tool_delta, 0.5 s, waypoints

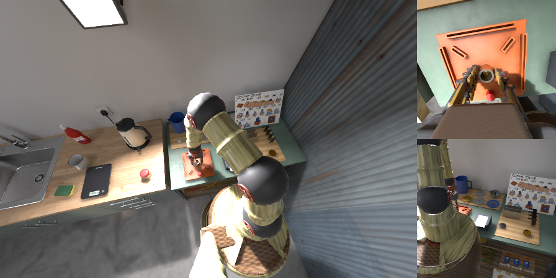R -80 980 369, 0 100 0, 99 0 10, 46. Base. Camera 1895, 0 87 50, 100 0 0

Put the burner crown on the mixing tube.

R502538445500500499526
